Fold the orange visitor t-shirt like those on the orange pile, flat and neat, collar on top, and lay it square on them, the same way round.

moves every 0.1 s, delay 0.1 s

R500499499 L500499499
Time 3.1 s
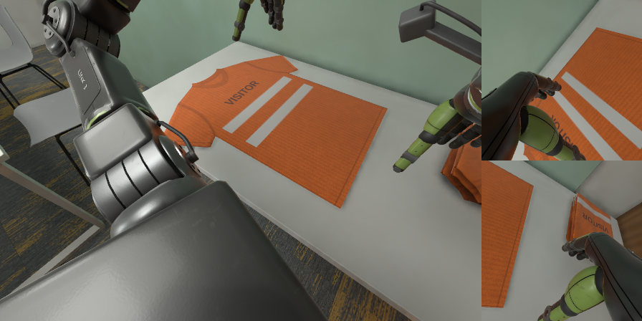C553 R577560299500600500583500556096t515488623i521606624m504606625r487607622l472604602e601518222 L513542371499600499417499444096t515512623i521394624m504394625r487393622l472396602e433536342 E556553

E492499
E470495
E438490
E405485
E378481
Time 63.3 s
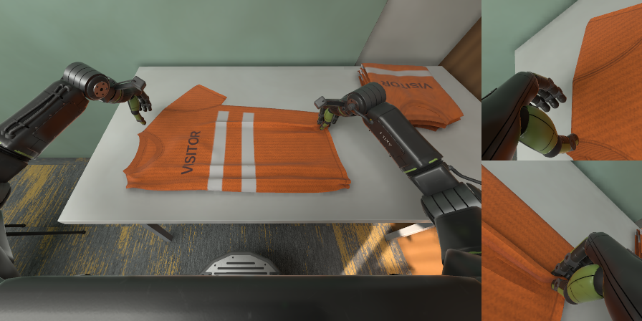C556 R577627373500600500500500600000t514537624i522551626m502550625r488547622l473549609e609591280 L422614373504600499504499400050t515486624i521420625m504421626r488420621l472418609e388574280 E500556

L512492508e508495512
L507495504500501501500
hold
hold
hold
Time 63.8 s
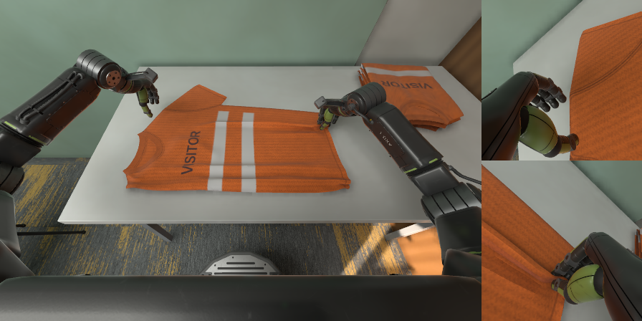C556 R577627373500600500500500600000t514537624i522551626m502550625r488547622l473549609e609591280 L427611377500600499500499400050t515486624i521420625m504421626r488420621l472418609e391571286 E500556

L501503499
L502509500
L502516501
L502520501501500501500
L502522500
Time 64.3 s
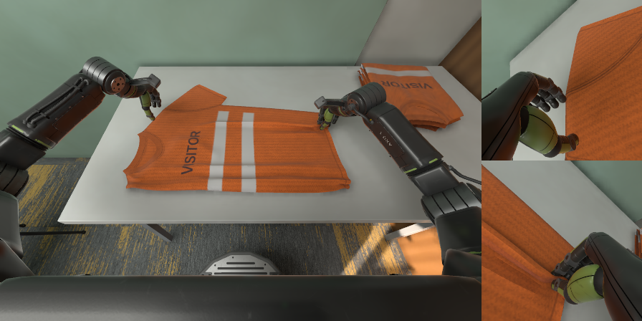C556 R577627373500600500500500600000t514537624i522551626m502550625r488547622l473549609e610591280 L428618377500600500500500400050t515486624i521420625m504421626r488420621l472418609e392574285 E500556

L502521500
L502517500
L502511500
L501506500
hold
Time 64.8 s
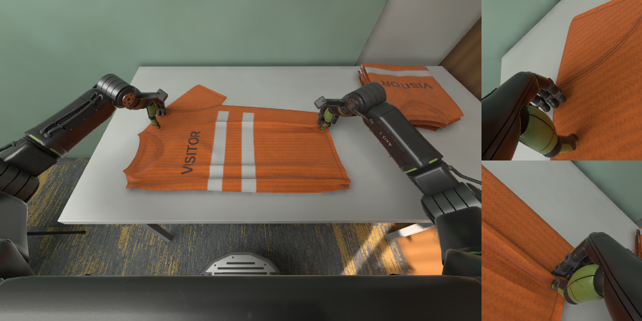C556 R577627373500600500500500600000t514537624i522551626m502550625r488547622l473549609e609591280 L428626378500600500500500400050t515486624i521420625m504421626r488420621l472418609e393578285 E500556

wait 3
L501500499
L501502499
L501503500
L500502500
L500502499
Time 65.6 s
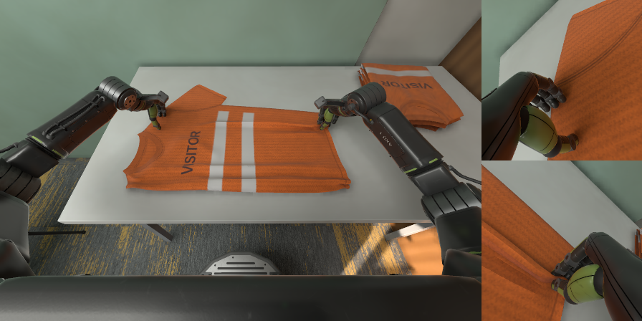C556 R577627373500600500500500600000t514537624i522551626m502550625r488547622l473549609e610591280 L428627378500600500500500400050t515486624i521420625m504421626r488420621l472418609e394578285 E500556

L500503499
hold
L500503499
hold
Lt500499500
Li499500501
Lm501499500
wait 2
Lt500494500i500507500m500505500r500505500l500504500
L500504498t500495500
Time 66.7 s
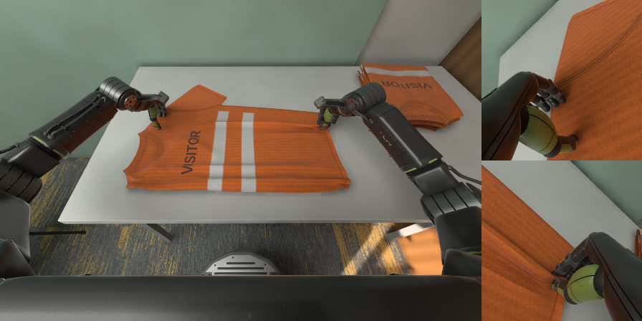C556 R577627373500600500500500600000t514537624i522551626m502550625r488547622l473549609e609591280 L428627378500600501500501400050t515486624i521421626m505421625r488421621l472418609e394578285 E500556

L500504497t500495500i500507499m499505500r500505500l500504500
L500504496t500496500i500508499m499505500r500505500l500504500
L499503495t501496500m500505500r500505500l500504500
Lt501496500i500505500m500505500r500505500l500504500
L500504496t501496500i500504500m500505500r500505500l500504500
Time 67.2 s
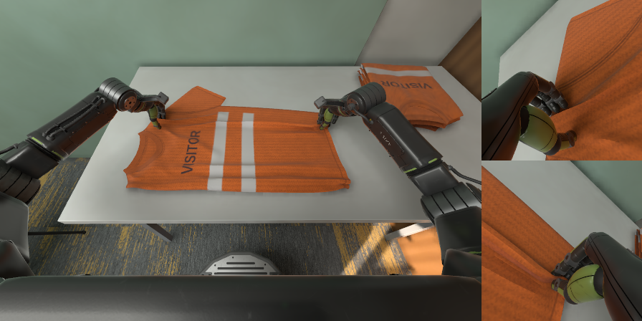C556 R577627373500600500500500600000t514537624i522551626m502550625r488547622l473549609e609591280 L428627377500600501500501400034t515480624i521432625m504430625r488429621l472426609e393578285 E500556

L500504496t500496500i500505500m500505500r500505500l500505500
L499503496t500495500i500505500m500505500r500505500l500505500
L499503496t501495500i500505500m500505500r500505500l500505500
L500504496t500495500i500505500m500505500r500505500l500506500
L500504496t500495500i500505500m500505500r500505500l500506500
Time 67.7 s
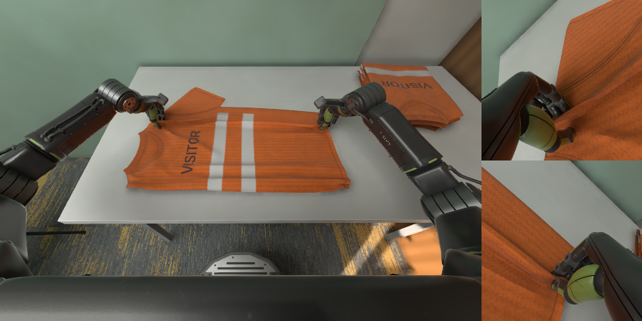C556 R577627373500600500500500600000t514537624i522551626m502550625r488547622l473549609e609591280 L428627376500600501500501400022t515475624i521438625m504438625r488437622l472433609e392578284 E500556

L499503496t500495500i500505500m500505500r500505500l500506500
L499503496t501494500i500506500m500505500r500505500l500506500
L499504496t501494500i500506500m500505500r500505500l500506500
L499504496t500494500i500506500m500505500r500505500l500506500
L499503495t500494500i500506499m500505500r500505500l501506500
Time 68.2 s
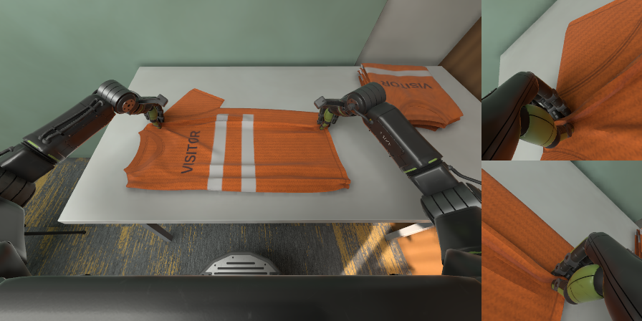C556 R577627373500600500500500600000t514537624i522551626m502550625r488547622l473549609e609591280 L428627375500600501500501400007t515468625i521447626m504446625r488445622l472443610e392578283 E500556

L500504495t500494500i500506498m500505500r500505500l501506500
L500504496t500493500m500506500r500505500l500505500
Lt501490497i500506498m500503498
L499504497t503473489i499515494m501508496
Lt505460479i497523489m502512493
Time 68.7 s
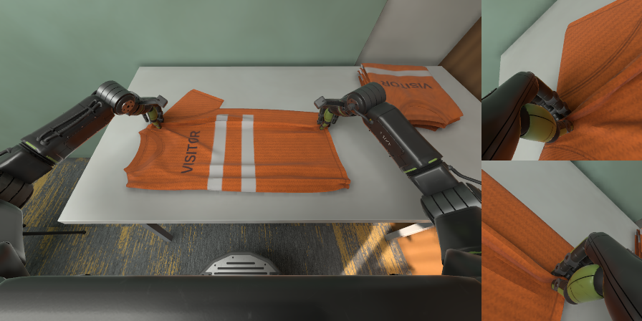C556 R577627373500600500500500600000t514537624i522550626m502550625r488547622l473549609e609591280 L428627374500600501500501400000t515465625i524450626m504449626r488452622l472451610e391578282 E500556

Lt506456476i494524488m502514493
Li493522488
Li495523487
Lt508458476i496524487
hold
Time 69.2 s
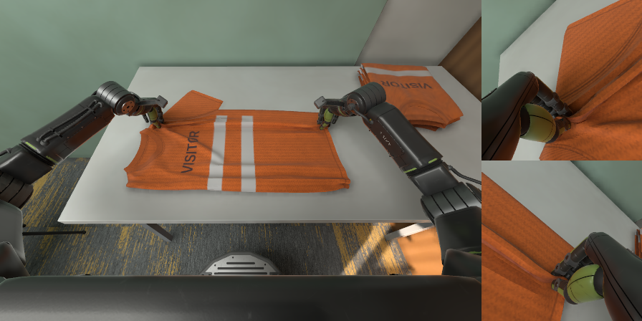C556 R577627373500600500500500600000t514537624i522550626m502550625r488547622l473549609e609591280 L428627374500600501500501400000t512461624i522450626m502451625r488453622l472451610e391578282 E500556

hold
R501498496 L499498496
R501493493 L498493493
R501487489 L498486489
R502481486501501500500 L498481485
R501479484 L498479484499500500500
R500480484 L499479484
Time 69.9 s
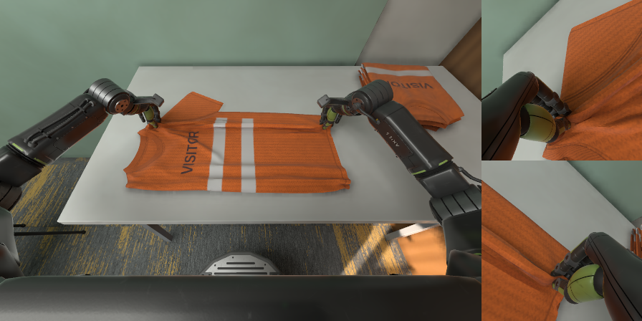C556 R577622368500600500500500600000t513539624i522551626m502550625r488547622l473549609e612589277 L428622369500600500500500400000t513461624i522450626m502451625r488453622l472451610e388576279 E500556

R501481485 L499480484
R501481485 L499481484
R500481483 L499482484
R501481483 L499482483
R501482482 L499481482
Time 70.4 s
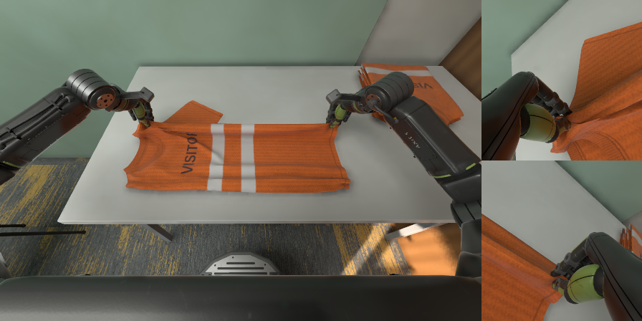C556 R577611359500600501501499600000t513539624i522551626m502550625r488547622l473549609e619584273 L427611360500600500500500400000t513461624i522450626m502451625r488453622l472451610e382571273 E500556

R500483482e505496495 L499482482
R500483482 L499483481
R500483481 L499483481
R501483480 L499483481
R501484480 L500483480
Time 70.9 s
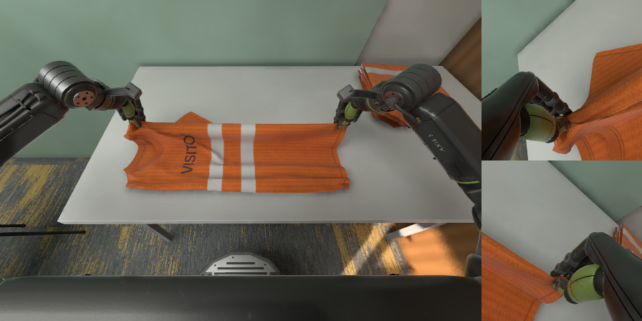C556 R577602350500600501501499600000t513539624i522551626m502550625r488547622l473549609e623581269 L427602351500600500500500400000t513461624i522450626m502450625r488453622l472451610e378566267 E500556

R501484480 L500484480
R500485480 L499485480
R500488483 L499488483
R500491487 L500491487
R500495493 L500495493
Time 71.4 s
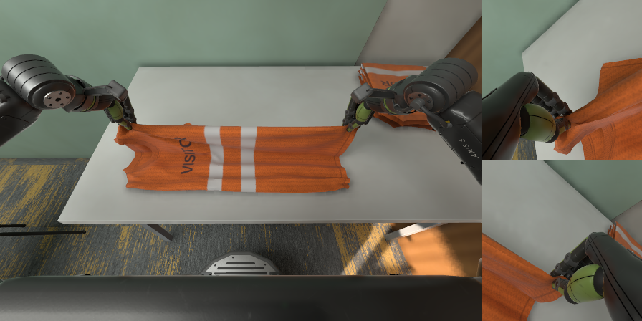C556 R577595341500600501501499600000t513539624i522551626m502550625r488547622l473549609e627576265 L427595341500600500500500400000t513461624i522450626m502450625r488453622l472451610e375563262 E500556

hold
hold
hold
hold
hold
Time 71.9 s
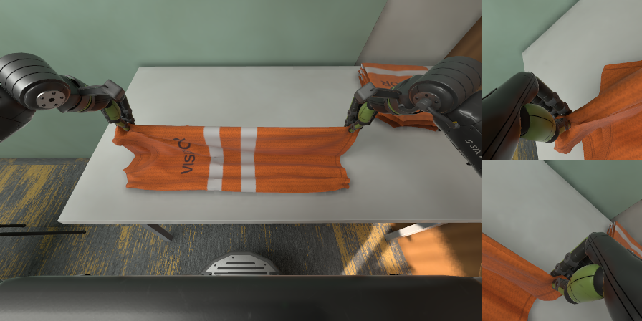C556 R577594340500600500501500600000t513539624i522551626m502550625r488547622l473549609e627576265 L427594340500600499500499400000t513461624i522450626m502450625r488453622l472451610e374562262 E500556

hold
L499499499
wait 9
R501495495 L500495495
R501491491 L500490491
R500486488 L500485487
R500483485500499499500 L500483485501501500500
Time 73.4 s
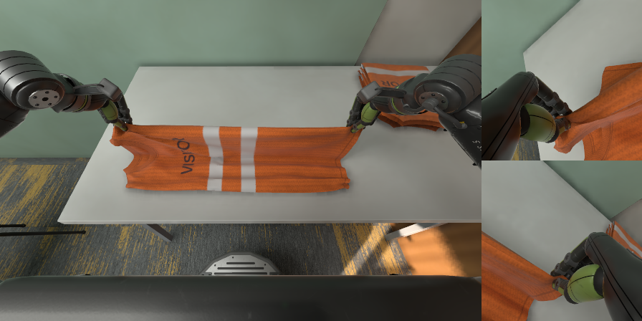C556 R577592337500600500501500600000t513539624i522551626m502550625r488547622l473549609e628575264 L426592338500600499500499400000t513461624i522450626m502450625r488453622l472451610e374561261 E500556

R501482483 L500481484
R500482483 L500482483
R500482483 L500482484
R500482483 L500482484
R501483483499500500500e503494497 L500483483
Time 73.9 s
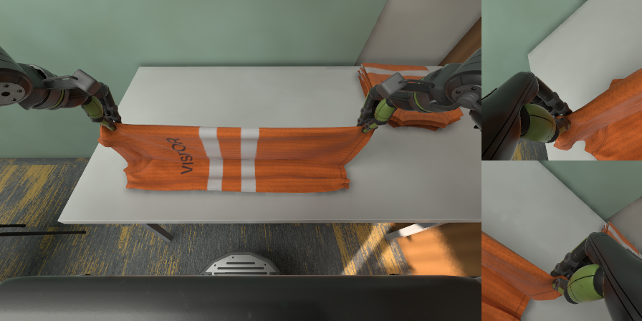C556 R578582328501600501500499600000t513539624i522551626m502550625r488547622l473549609e631569261 L427582329500600500500500400000t513461624i522450626m502450625r488453622l472451610e372556255 E500556

R501484483 L500483482
R500484482 L500483482
R500483482 L500484482
R500484482 L500484482
R500485482e506485490 L500484482
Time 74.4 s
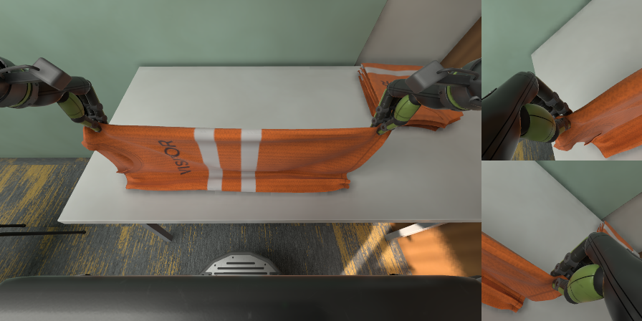C556 R577573319500600500500500600000t513539624i522551626m502550625r488547622l473549609e632564259 L427573320500600500500500400000t513461624i522449626m502450625r488453622l472451610e370552250 E500556

R501485481e507481486 L500485482
R501485481e505483488 L500486482
R500488485 L500488485
R500491490 L500491489
R500496495
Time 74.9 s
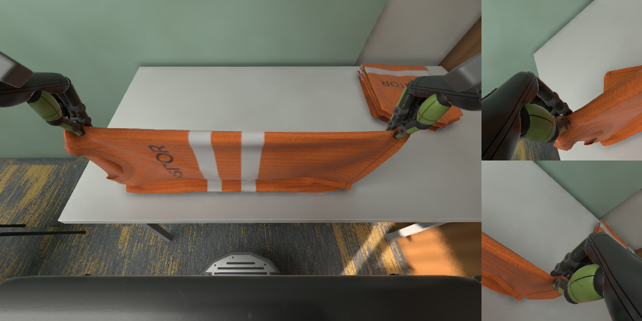C556 R578567311500600500500500600000t513539624i522551626m502550625r488547622l473549609e635558254 L427567312500600501500501400000t513461624i522449626m502450625r488453622l472451610e370550247 E500556

L500498499
hold
R501499500
hold
hold
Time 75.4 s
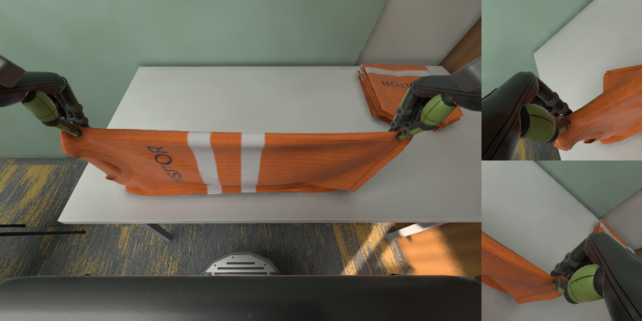C556 R578567310500600500500500600000t513539624i522551626m502550625r488547622l473549609e635557254 L427566311500600500500500400000t513461624i522449626m502450625r488453622l472451610e370550246 E500556

hold
hold
L500500501
hold
hold
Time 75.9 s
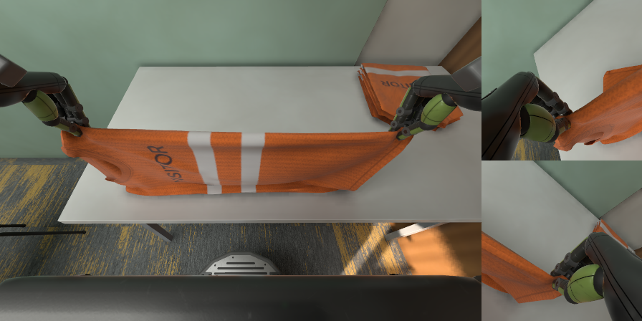C556 R578567310500600500500500600000t513539624i522551626m502550625r488547622l473549609e635557253 L427567311500600500500500400000t513461624i522449626m502450625r488453622l472451610e370550246 E500556

hold
hold
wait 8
R500501505 L499501504
R500503510 L499503509500500499500
R500507515 L500506514
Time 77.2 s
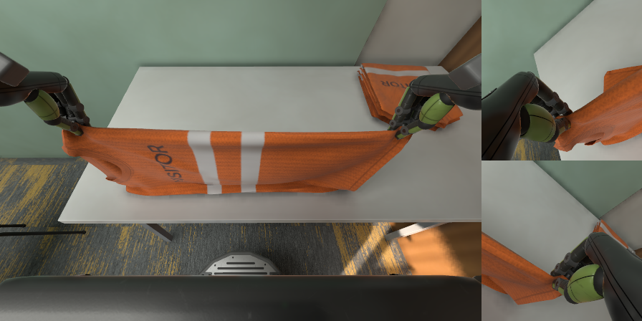C556 R578567312500600500500500600000t513539624i522551626m502550625r488547622l473549609e634558256 L427567313500600500500500400000t513461624i522449626m502450625r488453622l472451610e370550247 E500556

R500509518 L499508518
R500511519 L500511519
R501512518501500500500 L500512518
R501514517 L500513517
R500514516 L499514516e502503507
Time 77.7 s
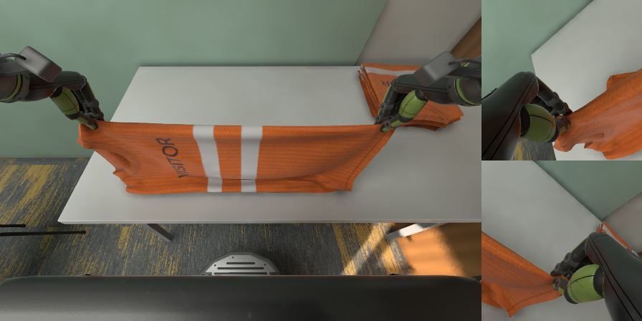C556 R578573321500600500500500600000t513539624i522551626m502550625r488547622l473549609e633562259 L426573322501600500500500400000t513461624i522449626m502450625r488453622l472451610e371553252 E500556

R500514515 L500515515
R500515515 L500515515
R500516515 L500516514
R500516514 L500516514
R500516513 L499516514
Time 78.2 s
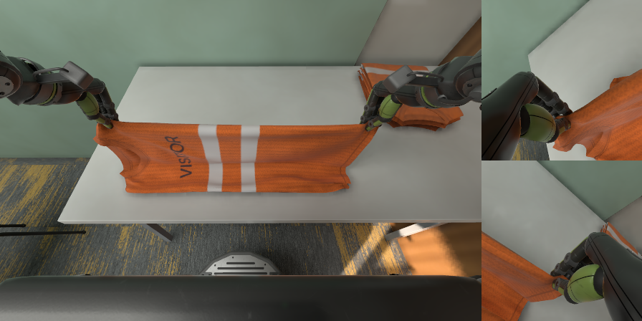C556 R578583330500600500500500600000t513539624i522551626m502550625r488547622l473549609e631568262 L426583331501600500500500400000t513461624i522449626m502451625r488453622l472451610e372557257 E500556

R500516513500500500500 L500516513500499500500
R501517513499500500500 L500516513499499500500
R501517513498500500500 L500517513498500500500
R500517512498500500500 L500517512498501500500
R500517512498500500500 L500517512498500500500
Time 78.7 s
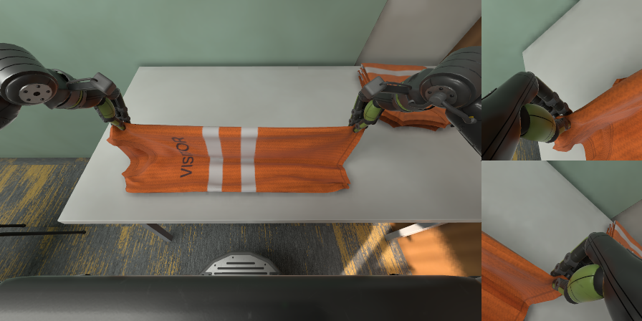C556 R578593338500600497500503600000t513539624i522551626m502550625r488547622l473549609e628573265 L426592339501600497500497400000t513461624i522450626m502451625r488453622l472451610e374561261 E500556

R500518511498500500500 L500518511498500500500
R500518510498500500500 L500517510498500500500
R500514508 L499514508
R501509506499500500500 L500510505499500501500
R500504502 L500505502
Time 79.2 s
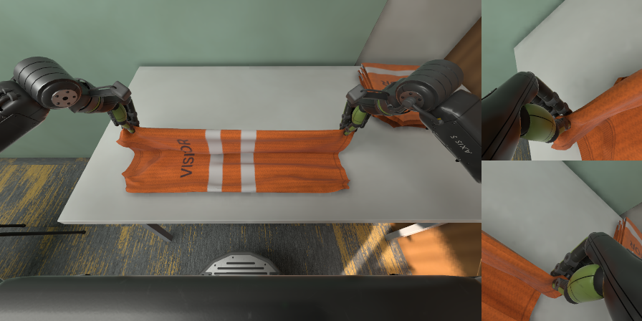C556 R578601343500600494499506600000t513539624i522551626m502550625r488547622l473549609e626576267 L426601344501600494500494400000t513461624i522450626m502451625r488453622l472451610e376565265 E500556

L500500500500500500500
hold
hold
hold
hold
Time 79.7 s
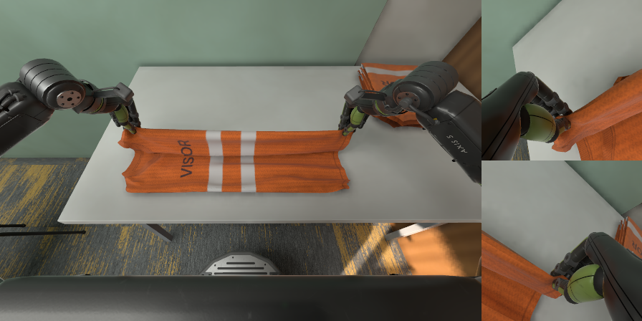C556 R578602343500600493499507600000t513539624i522551626m502550625r488547622l473549609e625577268 L426602344501600493500493400000t513461624i522450626m502451625r488453622l472451610e377565266 E500556

hold
L500498499
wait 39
R500502502499500500500 L500502501499500500500
R500506505 L500506504498500500500
R501509509498500500500 L500510508497500500500
R501512511496501499500 L500512511497500501500
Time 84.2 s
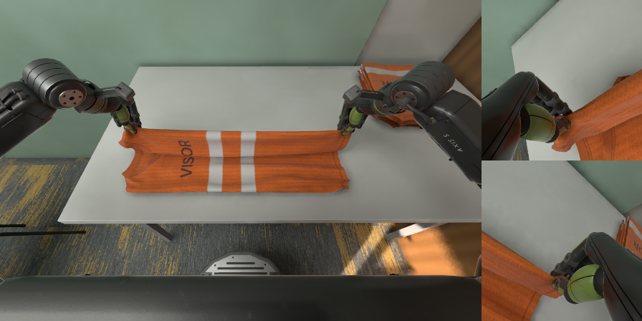C556 R577603344500600492499508600000t513539624i522551626m502550625r488547622l473549609e625578269 L427603345501600492500492400000t513461624i522450626m502451625r488453622l472451610e377566267 E500556

R500513513496501499500 L500512512497500501500
R500512513497500500500 L500512512497500500500
R500511513497500500500 L500512512497500500500
R500511513497500500500 L500511513496500500500
R500511513496500500500 L500511514496500500500
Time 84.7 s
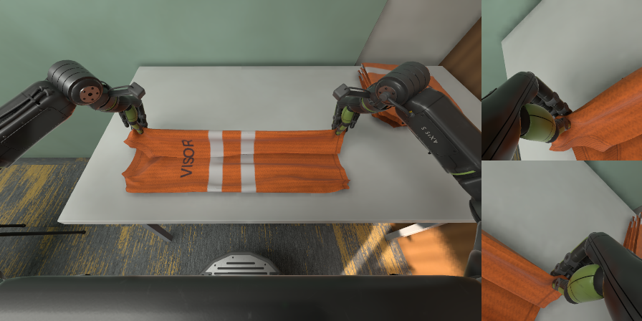C556 R578611352500599484500516599000t513539624i522551626m502550625r488547622l473549609e619581276 L427611352500599485500485401000t513461624i522450626m502451625r488453622l472451610e382570274 E500556

R501510514496500500500 L500511514496500501500
R500510515496500500500 L500510514496500501500
R500510515496500500500e485505515 L500509514496500500500
R500509515496500500500 L500509515496500500500m504513493
R500509515496500500500 L499509516496500500500
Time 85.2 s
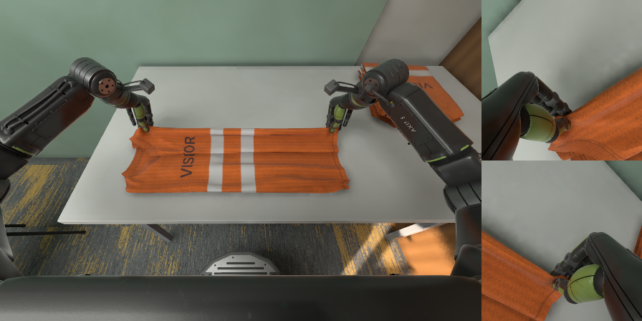C556 R578616359500597477500523597000t513539624i522551626m502550625r488547622l473549609e613583282 L427616359500597477500477403000t513461624i522450626m502451625r488453622l472451610e388573281 E500556

R500509515496500499500 L500510515496500500500
R500510515496500499500 L500509515496500500500
R500509516497500500500 L500509515496500501500
R500509515497500500500 L500508515497500501500
R500507511497500500500 L500506512498500500500
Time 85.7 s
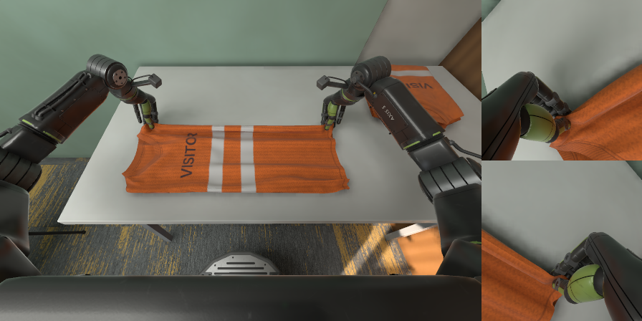C556 R578623368500595468500532595000t513539624i522550626m502550625r488547622l473549609e604582291 L427623368500595468500468405000t513461624i522450626m502451625r488453622l472451610e398574291 E500556

R501504508 L500504508498500500500
L500502503
R500500500
R500499499
hold
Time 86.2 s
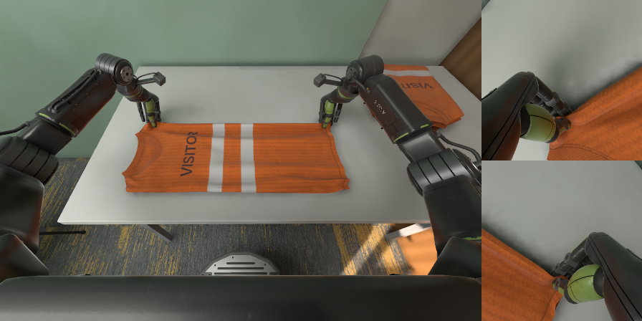C556 R578625371500594466500534594000t513539624i522550626m502550625r488547622l473549609e602582293 L426625372500594466500466406000t513461624i522450626m502451625r488453622l472451610e401574293 E500556

hold
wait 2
R500499501499500500500 L500499500
R500499503 L500499501499500500500
R500500504498500500500 L500499502
R501500505498500500500 L500499503498500500500
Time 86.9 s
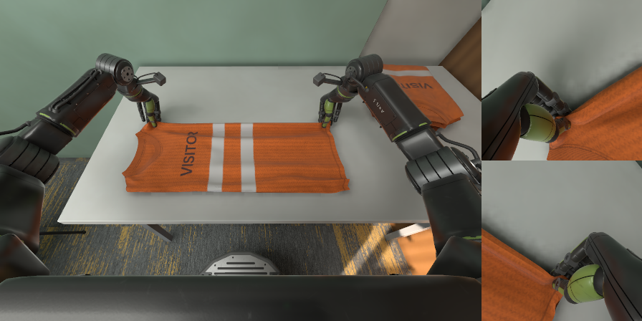C556 R578624372500594465500535594000t513539624i522550626m502550625r488547622l473549609e601581294 L426625372500594465500465406000t513461624i522450626m502451625r488453622l472451610e401574294 E500556

R500499504498500500500 L500499502
R500499503 L500499501
hold
hold
hold
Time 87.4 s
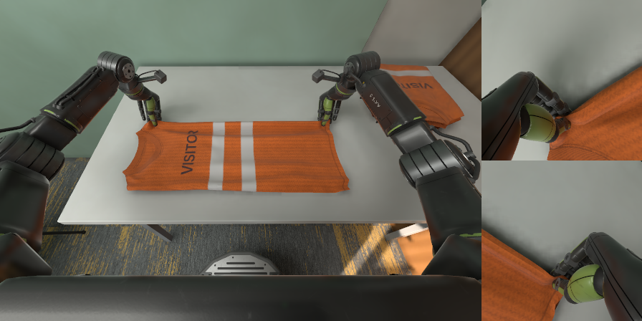C556 R578625374500593463500537593000t513539624i522550626m502550625r488547622l473549609e598580297 L427625373500593463500463407000t513461624i522450626m502451625r488453622l472451610e403573295 E500556

hold
L500499499
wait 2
R500499499t507538479i497477488m503489494l499501500 L501498499499500500500t508460478i496524488m503512494r500499500l500499500
Rt505523489i498490495m502498497r499508501l498507501 Lt505476489i498511495m502503497r500495500l499493501
R500498499t502498498i499511501m501513500r499519501l499516501 Lt502502498i499490499m500489499r500485501l498481501
R499498499t502483501i500520500m501515500r500522500l501522500 L500498499t501518501i499481501m499483500r499477500l499478500
Rt501479501i500519500m502519500r501513499 Lt502521501i499480499m501485499r500482500l501486499
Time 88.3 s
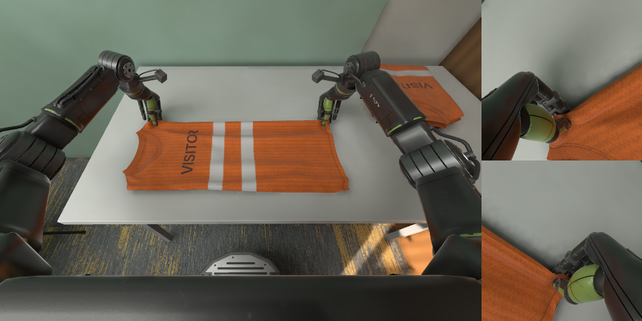C556 R577625374500593463500537593003t514539622i521557626m503559625r487560623l471561610e598580297 L427625373500593462500462407003t514461623i521444626m504443625r487442622l470438611e404573296 E500556

R499498499i500513499m501512500r501508499l500510499 L501497499i499486499m500486500r500489499l501493499
R499497499t500494500i500504499m500505500l500504499 Lt500505500i500495499m500493500l502496499
Rt500499500r500503500
R499498498 L501498499t500499500
R499498498t500501500 Li500501500
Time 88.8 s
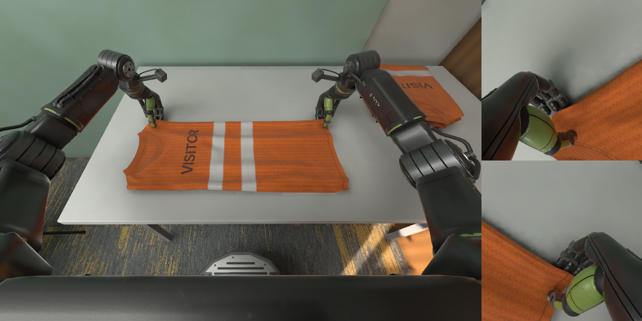C556 R577624374500593463500537593037t515520624i521573625m504572625r488572622l472575609e598579297 L427624373500593463500463407038t515480625i521427625m504427625r487427621l473426609e404573296 E500556

L501498499
R500498499 L501498499
hold
hold
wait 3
R499499498
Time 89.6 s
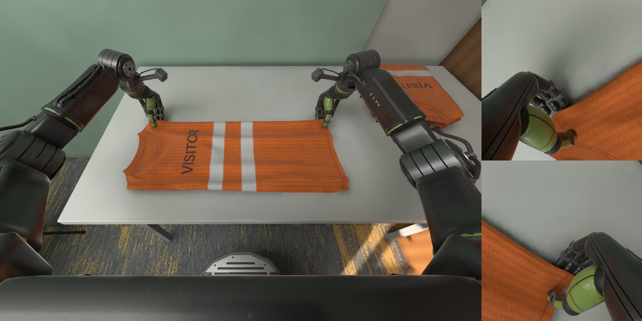C556 R577624374500593463500537593036t515521624i521572625m504572625r488573622l472575609e598579297 L427624373500593463500463407036t515479624i521428625m504427625r487427621l473425609e404573296 E500556

hold
hold
hold
R503496502501500500500t500493500i500507500m500507500r500507500l500507500 L498497502t500507500i500493500m500493500r500493500l500493500
R506494506502500500500 L496494505502501500500
R508490508503500500500 L494490507504501500500m500495500
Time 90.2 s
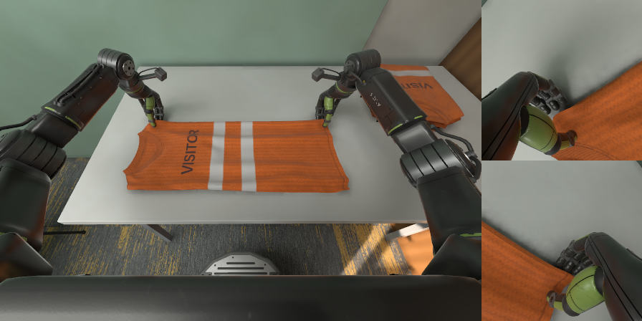C556 R578623375500593463500537593043t515518624i521576625m504576625r488577622l472579609e598579297 L427623374500593463500463407044t515482625i521424625m504423625r487423621l473421609e404573296 E500556

R508487507505500500500 L493488506505500500500m500499500e496492500
R508484503508500500500 L493485503507500500500
R507483499509500500500 L494482499509500500500
R505481497510500500500e513504489 L495480497510500500500
R504479497510500500500e511504490 L496479497510500499500
